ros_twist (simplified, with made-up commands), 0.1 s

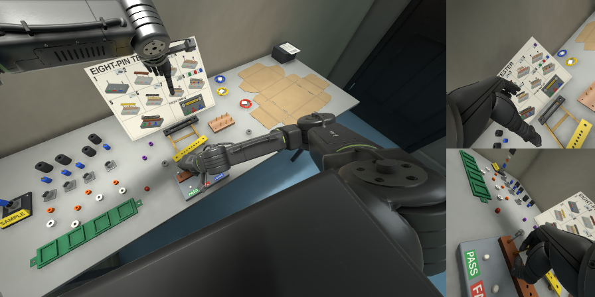R 382 -9 864, 6 6 -100, 73 68 8, 5, tips 15 27 91, 15 53 92, 5 37 62, -8 34 55, -18 33 49. L 567 -46 1120, 0 0 -100, -100 0 0, 81, tips 13 10 103, 18 -89 104, 3 -90 105, -11 -90 102, -24 -88 86. Base. Camera 116 -28 1434, 47 -21 -86, -40 -92 0

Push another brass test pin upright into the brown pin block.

right_twist: {linear: {x: 0.000, y: 0.000, z: 0.000}, angular: {x: 0.00, y: 0.00, z: 0.00}}
right_gripper: {position: 0.006}
right_thumb: {thumb_x: 0.000, thumb_y: 0.000, thumb_z: 0.000}
right_index: {index_x: 0.000, index_y: 0.000, index_z: 0.000}
right_middle: {middle_x: 0.000, middle_y: 0.000, middle_z: 0.000}
right_ring: {ring_x: 0.000, ring_y: 0.000, ring_z: 0.000}
right_little: {little_x: 0.000, little_y: 0.000, little_z: 0.000}
left_twist: {linear: {x: 0.000, y: 0.000, z: 0.000}, angular: {x: 0.00, y: 0.00, z: 0.00}}
left_gripper: {position: 0.081}
left_thumb: {thumb_x: 0.000, thumb_y: 0.000, thumb_z: 0.000}
left_index: {index_x: 0.000, index_y: 0.000, index_z: 0.000}
left_middle: {middle_x: 0.000, middle_y: 0.000, middle_z: 0.000}
left_ring: {ring_x: 0.000, ring_y: 0.000, ring_z: 0.000}
left_little: {little_x: 0.000, little_y: 0.000, little_z: 0.000}
cmd_vel: {linear: {x: 0.000, y: 0.000}, angular: {z: 0.00}}
